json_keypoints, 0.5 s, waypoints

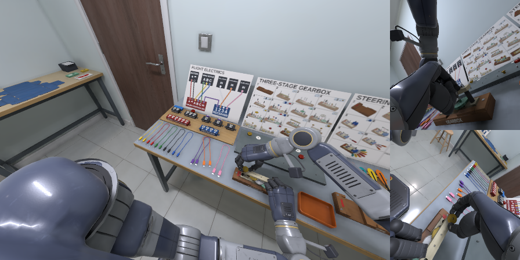R 442 -41 81, 1 -1 -100, -15 99 -1, 18, tips 14 30 124, 24 63 125, 7 63 125, -10 42 57, -22 41 51. L 432 -150 71, 80 27 -54, -51 -18 -84, 0, tips 21 -44 80, 17 -48 124, 6 -43 74, -10 -40 66, -22 -38 60. Base. Camera 105 33 574, 64 31 -70, 43 -90 0
{"right": {"points": [441.1, -39.6, 200.9, 444.8, -59.3, 81.1, 439.0, -22.2, 80.7], "thumb": [14.3, 30.3, 124.4], "index": [23.6, 63.1, 125.3], "middle": [6.7, 62.5, 124.8], "ring": [-9.6, 42.2, 56.5], "little": [-21.6, 40.7, 51.2]}, "left": {"points": [335.4, -181.9, 134.9, 426.5, -151.8, 62.2, 436.6, -148.3, 79.1], "thumb": [20.8, -43.7, 80.3], "index": [17.1, -47.7, 124.4], "middle": [6.3, -43.1, 74.2], "ring": [-9.9, -40.4, 66.2], "little": [-22.3, -38.3, 60.1]}, "base": [0.0, 0.0, 0.000]}

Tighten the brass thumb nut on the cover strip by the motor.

{"right": {"points": [443.1, -39.9, 200.6, 434.5, -48.7, 80.7, 450.6, -32.2, 80.5], "thumb": [15.8, 42.3, 120.7], "index": [22.7, 58.2, 123.8], "middle": [6.4, 58.1, 123.1], "ring": [-9.8, 42.0, 56.6], "little": [-20.9, 40.0, 51.5]}, "left": {"points": [337.2, -180.1, 128.4, 427.3, -149.3, 54.7, 437.6, -145.8, 71.5], "thumb": [21.4, -44.4, 80.9], "index": [20.3, -34.5, 118.2], "middle": [6.1, -42.8, 74.8], "ring": [-9.9, -40.6, 66.1], "little": [-22.4, -38.6, 60.6]}, "base": [0.1, 0.1, 0.000]}
